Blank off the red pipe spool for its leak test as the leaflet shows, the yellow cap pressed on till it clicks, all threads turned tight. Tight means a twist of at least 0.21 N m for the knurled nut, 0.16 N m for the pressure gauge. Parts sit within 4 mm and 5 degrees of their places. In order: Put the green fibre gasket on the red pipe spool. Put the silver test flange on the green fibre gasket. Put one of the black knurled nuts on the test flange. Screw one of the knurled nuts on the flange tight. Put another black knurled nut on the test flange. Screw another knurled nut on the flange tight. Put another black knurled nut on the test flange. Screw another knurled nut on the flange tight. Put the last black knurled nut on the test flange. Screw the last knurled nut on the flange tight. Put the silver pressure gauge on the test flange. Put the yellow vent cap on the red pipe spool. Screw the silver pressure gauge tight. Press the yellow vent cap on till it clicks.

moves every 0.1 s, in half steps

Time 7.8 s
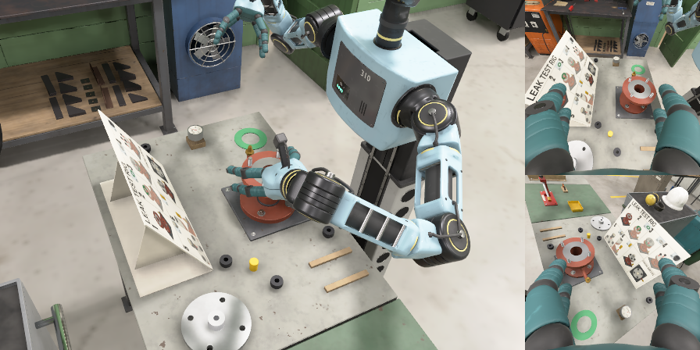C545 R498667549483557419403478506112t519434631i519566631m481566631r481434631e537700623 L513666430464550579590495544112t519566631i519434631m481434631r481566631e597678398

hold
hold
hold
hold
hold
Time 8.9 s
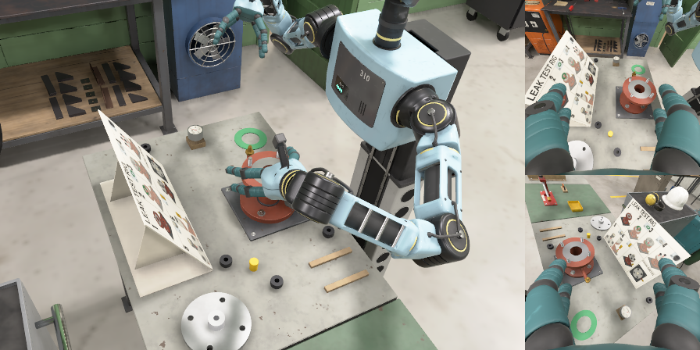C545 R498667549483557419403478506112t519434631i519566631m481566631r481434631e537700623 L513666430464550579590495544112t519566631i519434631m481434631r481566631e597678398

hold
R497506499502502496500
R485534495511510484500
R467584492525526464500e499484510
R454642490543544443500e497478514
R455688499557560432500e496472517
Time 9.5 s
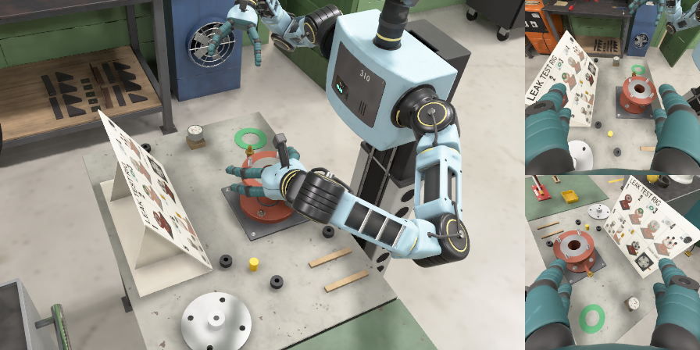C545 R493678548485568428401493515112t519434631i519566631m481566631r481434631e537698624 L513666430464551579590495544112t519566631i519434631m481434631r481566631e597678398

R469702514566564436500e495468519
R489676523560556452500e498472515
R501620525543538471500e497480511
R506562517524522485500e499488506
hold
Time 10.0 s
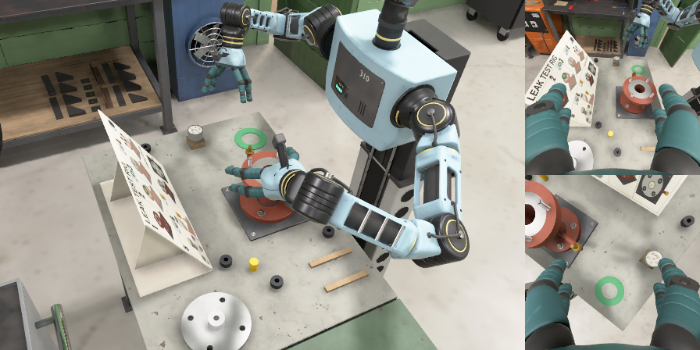C545 R489710552492591460413514548112t519434631i519566631m481566631r481434631e537693627 L513666430464551579590495544112t519566631i519434631m481434631r481566631e597678398

hold
hold
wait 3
R503498501
R506498501
hold
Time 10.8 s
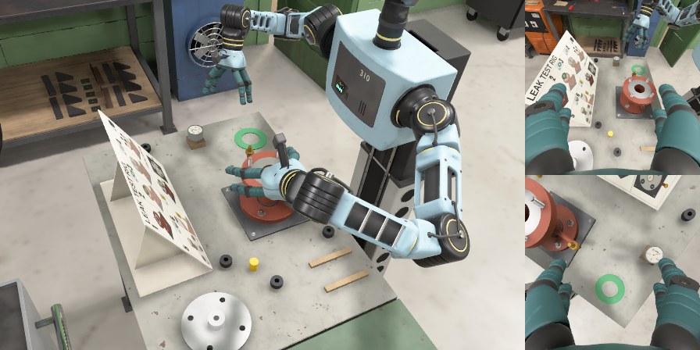C545 R489711552492592462414514550112t519434631i519566631m481566631r481434631e536693627 L513666430464550579590495544112t519566631i519434631m481434631r481566631e597678398

hold
hold
R495514503505508497500t500503500i500497500m500497500r500503500 L501510497496494493500t500497500i500504500m500504500r500496500
R488528503509518492500t500512500i500488500m500488500r500512500 L499524491492488486500t500488500i500512500m500512500r500488500
R485542502518532487500t500512500 L500536484485478476500t500488500i500512500m500512500r500488500
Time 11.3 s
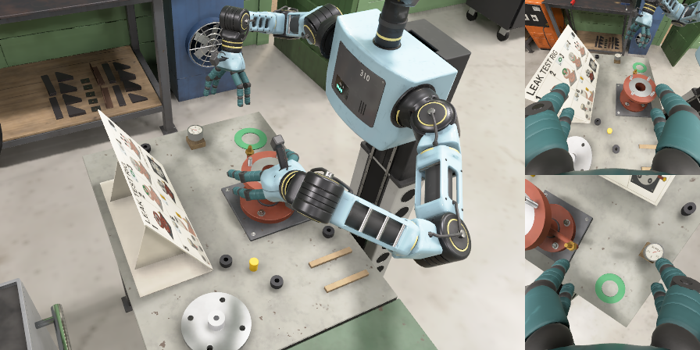C545 R488713552493593465418514555102t519441632i519559632m481559632r481441632e536692627 L512669429464554576588492547102t519559631i519441631m481441631r481559631e597678398

R489550502522542482500t500511500i500489500m500489500r500511500 L498544482480470468500t500489500i500511500m500511500r500489500
R500552500528550481500t500511500i500490500m500490500r500511500 L500544481477462462500t500489500i500511500m500511500r500489500
R513552499528554481500t500511497i500489499m500489499r500511499 L500544481475458464500t500489500i500511500m500511500r500489500
R522550501527558483500t500511492i500489495m500489495r500511495 L500542481474454465500t500489500i500511500m500511500r500489500
R525550503524560485500t500514484i500489488m500489488r500511487 L500540481475452466500t500489500i500511500m500511500r500489500
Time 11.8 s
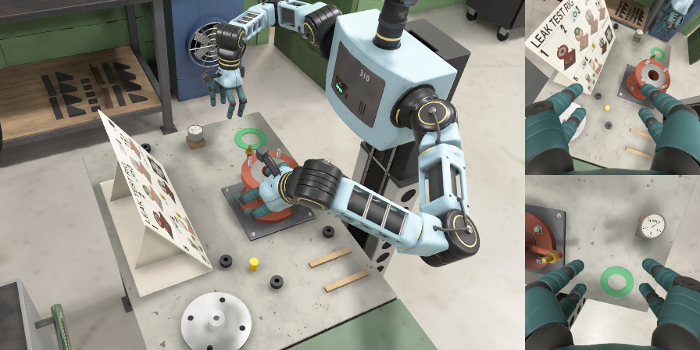C545 R489724552497599485444511582068t519459626i519543629m481543629r481457629e526680628 L512678424462574555568482571070t519542631i519456631m481456631r481544631e600674397

R522550505517562490500t500514484i500484482m500484482r500516482 L500538484475450471500t500489500i500511500m500511500r500489500
R519552507509566492500t500507495i500490494m500490494r500510494 L501536486474448473500t500499500i500501500m500501500r500499500
R518554506506566494500t500506499i500487495m500487495r500513496 L501536486475446478500t500492499i500512499m500512499r500488499
R525556506506566494500t500502497i500496494m500496494r500504494 L501536486474444481500t500497500i500505500m500505500r500495500
R532558506509562495500t500506496i500493496m500493496r500508496 L501538486473444483500
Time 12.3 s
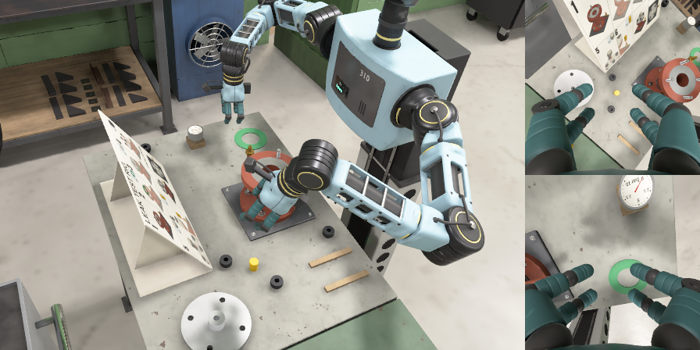C545 R493735553498600494488506599039t519472615i519527616m481527616r481473616e524679628 L511687420461588526534487593048t519532631i519468631m481468631r481532631e601672396

R539558509511558495500t500500496i500501495m500501495r500499495 L498540485476444487500t500491498i500514497m500514497r500486497
R541552510510544496500t500503497i500495497m500496497r500504497 L498542485475442490500t500500499i500500499m500500499r500500499
R540540508508532498500t500508495i500487493m500487493r500512493 L498544482475442494500t500502500i500498500m500498500r500502500
R529524506t500499500i500502499m500502499r500498499 L498546482476444499500
R517510504t500496502 L500546481477448500500
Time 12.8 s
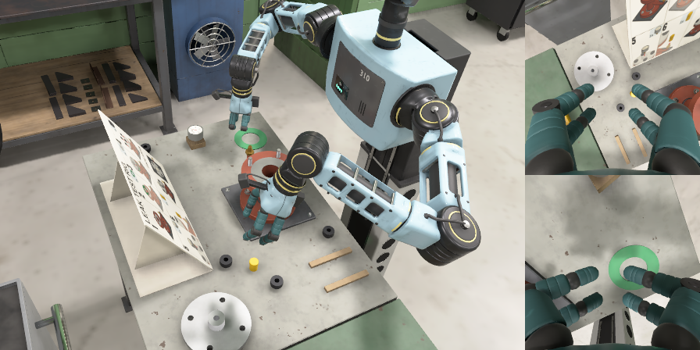C545 R500744555500600500514500599029t519476611i519521611m481522611r481479611e526684627 L510696416462592495494503600047t519532631i519469631m481469631r481531631e599672396

L500542484480460503500
L499534487486470504500
L500522493
L502510496497492502500
hold
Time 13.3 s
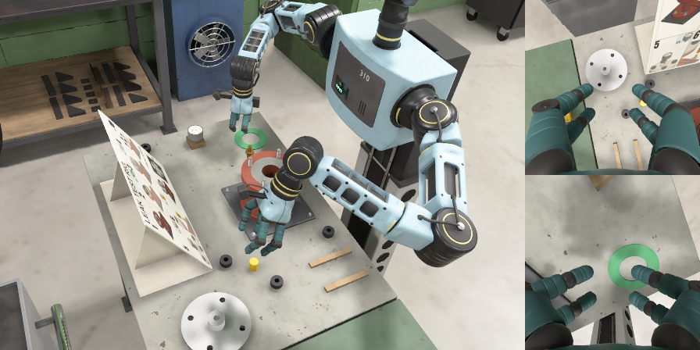C545 R501745555500600500514500599039t519472613i519528612m481528612r481472612e526684627 L510702413463591481477510597048t519532631i519468631m481468631r481532631e599674397

hold
hold
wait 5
R497510499
R494524499
R503544501
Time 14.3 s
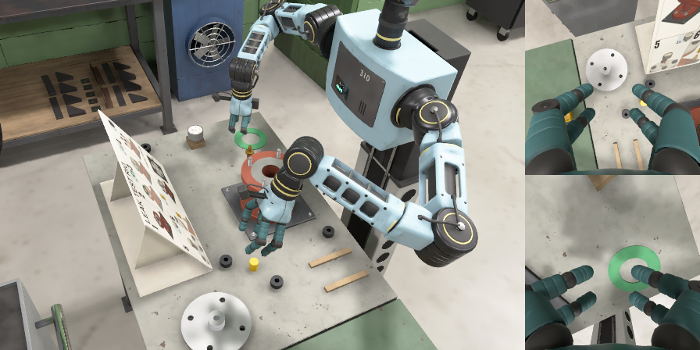C545 R500747555500600500514500599039t519472613i519528612m481528612r481472612e526685627 L510702413463591481477510597048t519532631i519468631m481468631r481532631e599674397

R517558504
R529568506
R537570508
R536564509
R534556510
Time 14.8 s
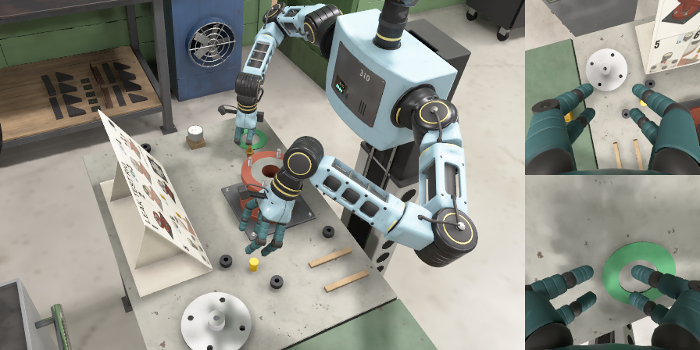C545 R505760556500600500514500599039t519472613i519528612m481528612r481472612e530689627 L510701413463591481477510597048t519532631i519468631m481468631r481532631e599674397

R525544506
R514532503
R506520501
hold
hold
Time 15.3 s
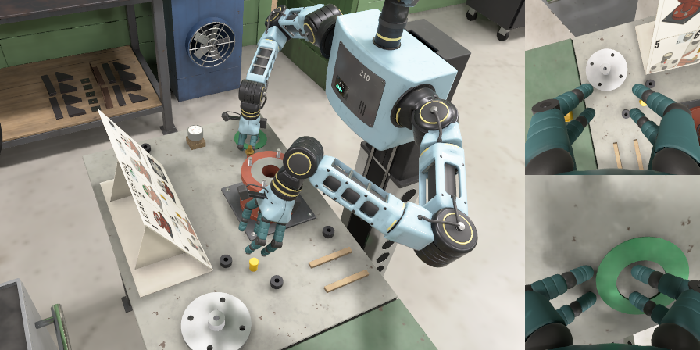C545 R507766556500600500514500599039t519472613i519528612m481528612r481472612e532691626 L510702413463591481477510597048t519532631i519468631m481468631r481532631e599674397

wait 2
R503500501500502500500
hold
R503502501
R501504502
R501506502
hold
R501506502
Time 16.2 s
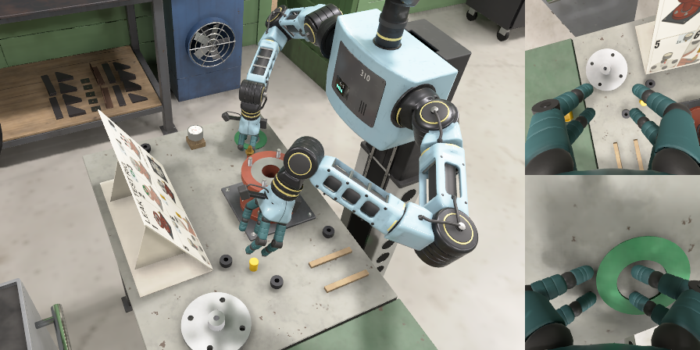C545 R507766556500600500515500599039t519472612i519528612m481528612r481472612e532691626 L510702413463591481477510597048t519532631i519468631m481468631r481532631e599674397

hold
Rt500499500
Rm500501501r500499501
Ri500501501
hold
Rt500502498i500497498m500498498r500502498
Rt500503498m500497498
R501504502t500503498r500503498
Rt500503498i500497498m500497498r500503498
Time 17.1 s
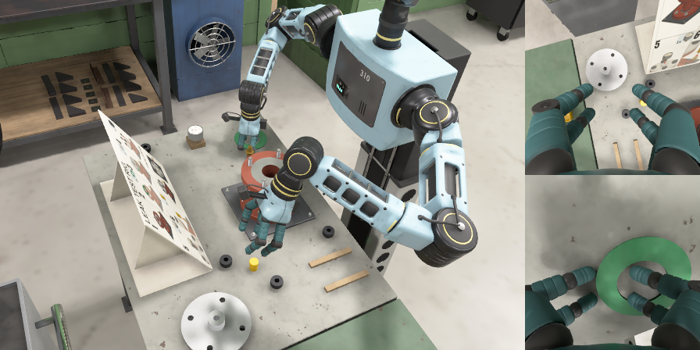C545 R507766556500600500515500599034t519475610i519525610m481526610r481474610e532692626 L510702413463591481477510597048t519532631i519468631m481468631r481532631e599674397

Rt500504499i500496499m500496499r500504499
Rt500504499i500496499m500496499r500504499
Rt500505500i500495500m500495500r500505500
Rt500505500i500495500m500495500r500505500
Rt500505500i500495500m500495500r500505500
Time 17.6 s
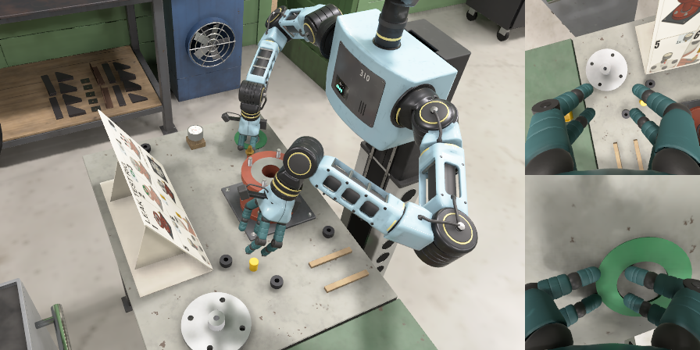C545 R507767556500600500515500599022t519481609i519520609m481520609r481480609e532692626 L510701413463591481477510597048t519532631i519468631m481468631r481532631e599674397

Rt500503500i500499500m500495500r500505500
Rt500499500m500500499r500505500
R501504502t500501499i500498498m500498498r500501499
Rt500503498i500495497m500495497r500504497
Ri500494497m500494497r500504497
hold
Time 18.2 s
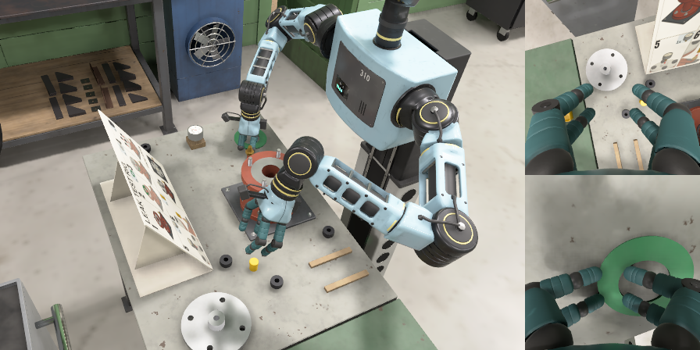C545 R507767557500600500515500599021t519482609i519519609m481519609r481482609e532692626 L510702413463591481477510597048t519532631i519468631m481468631r481532631e599674397

hold
hold
R503504501
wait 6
R503498501
R503492501
R501482502
R501472502
R503464501
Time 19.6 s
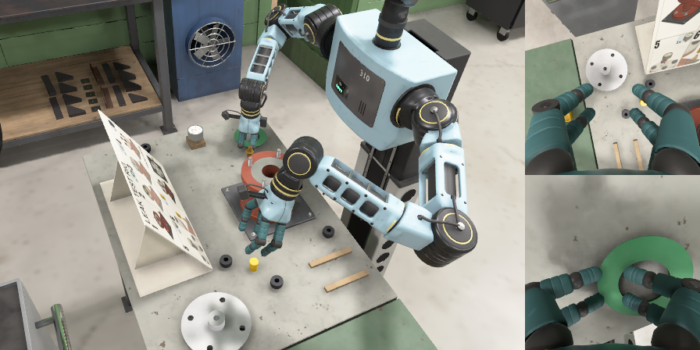C545 R507765557500600500515500599021t519482609i519519610m481519609r481482609e531690627 L510702413463591481477510597048t519532631i519468631m481468631r481532631e599674397

R503458501
R502452499
R500452500
R496456498
R493466500500498500500
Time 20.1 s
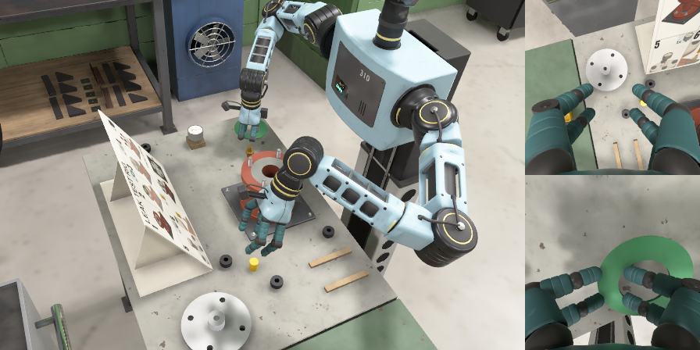C545 R507755556500600500515500599021t519482609i519519610m481519610r481482609e529684628 L510702413463591481477510597048t519532631i519468631m481468631r481532631e599674397

R493478500
R496488500
hold
hold
hold
R492484491500498500500
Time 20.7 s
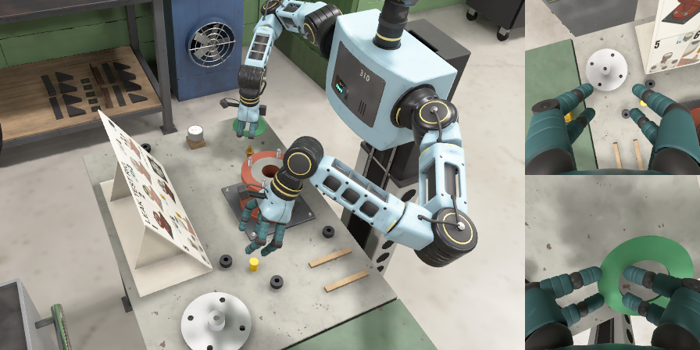C545 R506753556500600500514500599021t519482609i519519610m481519610r481482609e528683628 L510702413463591481477510597048t519532631i519468631m481468631r481532631e599674397

R481468477500496500500
R470442455500492500500
R465422439500488500500 L503500501
R472406423500482500500e444572420
R484398413500478500500e421548410
